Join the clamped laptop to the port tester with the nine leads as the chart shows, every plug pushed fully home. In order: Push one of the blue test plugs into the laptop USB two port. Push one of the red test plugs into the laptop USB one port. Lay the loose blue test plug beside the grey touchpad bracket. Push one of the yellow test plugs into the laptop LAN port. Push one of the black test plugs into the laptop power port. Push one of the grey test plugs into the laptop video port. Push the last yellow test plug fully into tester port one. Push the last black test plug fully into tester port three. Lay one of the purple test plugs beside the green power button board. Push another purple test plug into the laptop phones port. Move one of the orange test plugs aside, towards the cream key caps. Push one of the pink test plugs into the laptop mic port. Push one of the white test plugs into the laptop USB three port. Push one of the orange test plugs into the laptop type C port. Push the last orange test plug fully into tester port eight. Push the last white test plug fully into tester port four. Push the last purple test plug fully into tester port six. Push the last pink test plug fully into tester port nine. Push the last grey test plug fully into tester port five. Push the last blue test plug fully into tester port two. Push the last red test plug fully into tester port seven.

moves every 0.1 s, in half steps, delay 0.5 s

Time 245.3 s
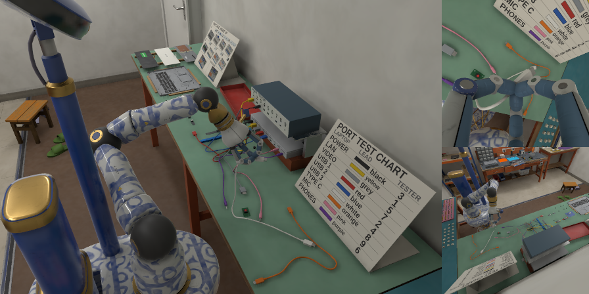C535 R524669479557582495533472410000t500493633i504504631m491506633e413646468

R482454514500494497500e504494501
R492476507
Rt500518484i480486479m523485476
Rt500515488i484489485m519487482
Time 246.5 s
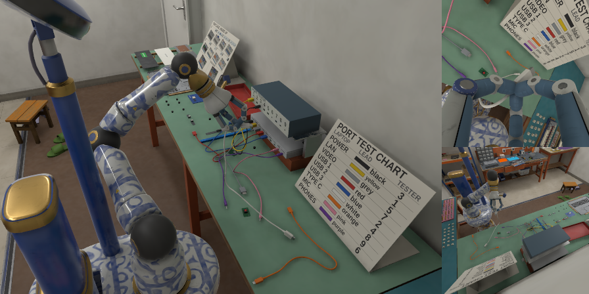C535 R514645487561579501541469414000t500493634i504504632m491506634e413644468

R536506561500486500500
R542508573502484501500t500517486i482488482m521487479
R544512583502482501500t500518484i480487479m523485476
R542520586502480501500t500520482i478486476m525484473e547496521
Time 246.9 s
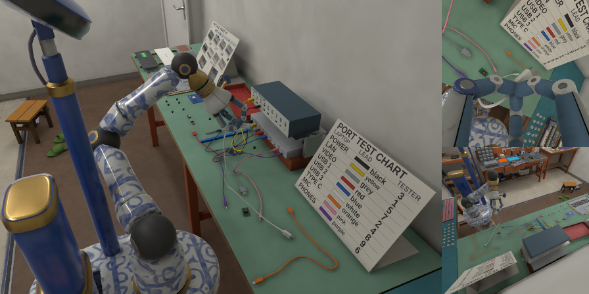C535 R514645488561579501541469414000t500493634i504504632m491506634e413644468

R535532588503480500500e541508522
R526540587503482500500e535514520
R516550584503484500500
R511558580502484501500
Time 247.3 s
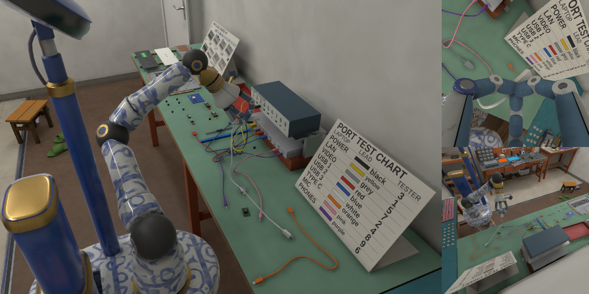C535 R522647501560580506549469418000t500493634i504504632m491506634e420642470

R504566576502484501500
R499570573501486498500
R496574570501488498500e506546515
R494574566501490498500
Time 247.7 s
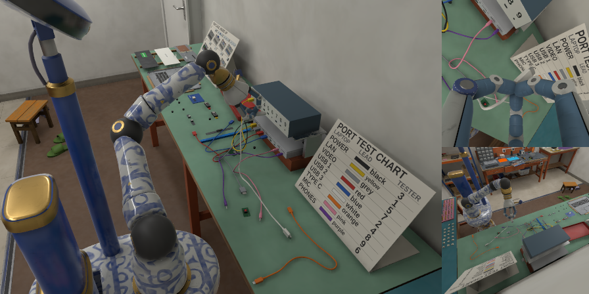C535 R528652517559580513558470424000t500493634i504504632m491506634e429642475

R495574562500490497500
R494574559498490496500
R494574553495492493500
R494574546493496492500e514552511
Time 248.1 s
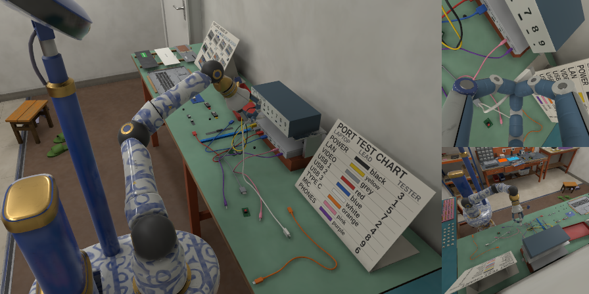C535 R529667535557580519566469431000t500493634i504504632m491506634e433648478

R492574542492498491500e515554510
R492570539492498491500e517548508
R494558531493498492500t500519483i479486478m523485475e515542507
R494546523497498495500i479486477m524485474
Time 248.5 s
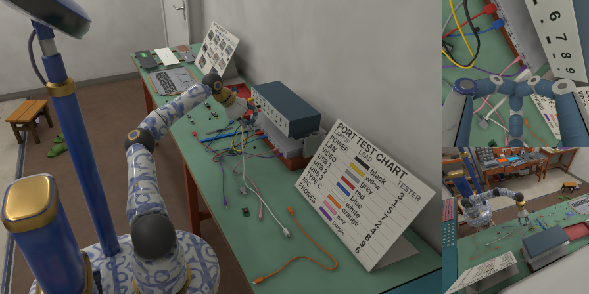C535 R529681546557579521569467435000t500493634i504504632m491506634e436656481

R497526513i479486478m523485475
R499510504t500516487i483489484m520487481
Rm519488481
hold
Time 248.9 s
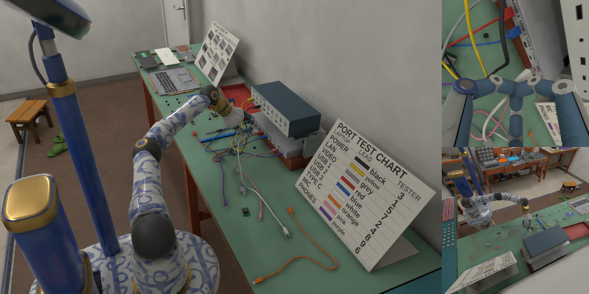C535 R528696556562577517568459439000t500493634i504504632m491506634e439667483

R502500501
R512512504501498498500
R525528510504498498500
R536542516507498498500
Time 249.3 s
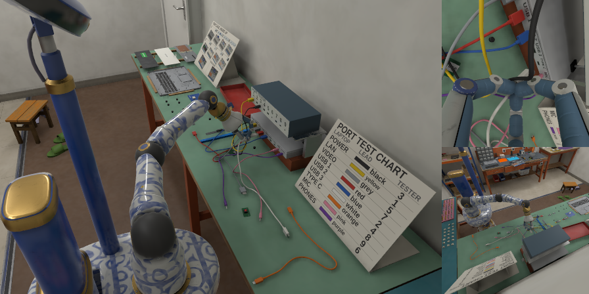C535 R527702559563576516567457440000t500493634i504504632m491506634e441671483

R544548519510498497500
R544538519t500517485i482488481m521486478
R536524516t500519484i480487479m523485476
R521510509t500520482i478486476m525484473
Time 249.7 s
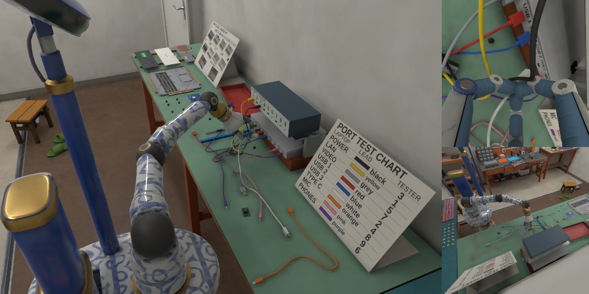C535 R529704559564575518567457440000t500493634i504504632m491506634e441671483

Rt500519483i479486478m523485475
Rt500516487i483489483m520487481
Ri483489484m519488481
hold
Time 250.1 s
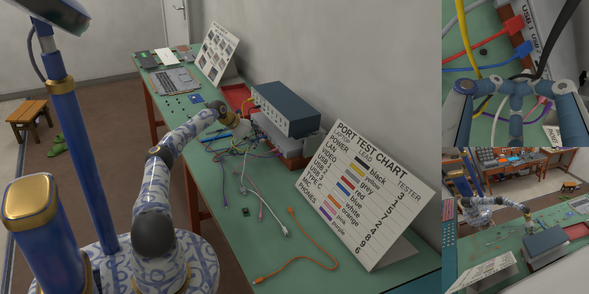C535 R537712563565573521567458439000t500493634i504504632m491506634e448675484

hold
hold
R501500498501500498500
hold
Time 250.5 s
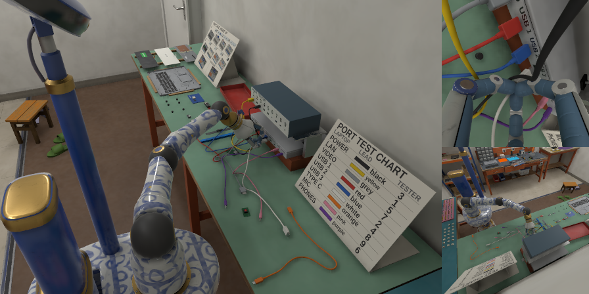C535 R539713564565573522567458439000t500493634i504504632m491506634e451675484

R500500500
hold
hold
R503498500499502502500
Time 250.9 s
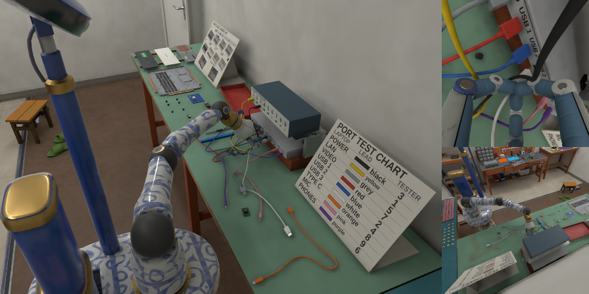C535 R539713564565573522567459439000t500493634i504504632m491506634e451675484

R507498501499504502500
R510500500
R507502501
R507502501
R510504500
